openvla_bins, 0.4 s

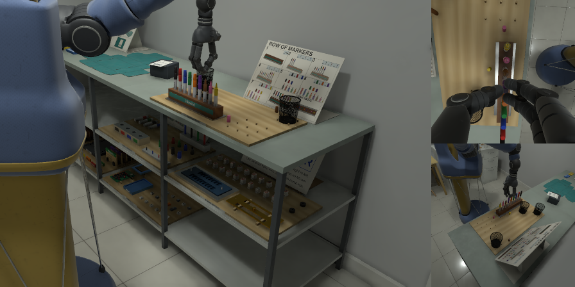R -50 -314 1726, -4 90 42, -75 25 -61, 0, tips 0 -10 174, 15 11 176, -15 10 176. Base. Camera 1462, 4 -90 -43

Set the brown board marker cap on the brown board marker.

190 131 131 128 150 139 44 128 126 129 128 130 129 128 130 129 128 128 128
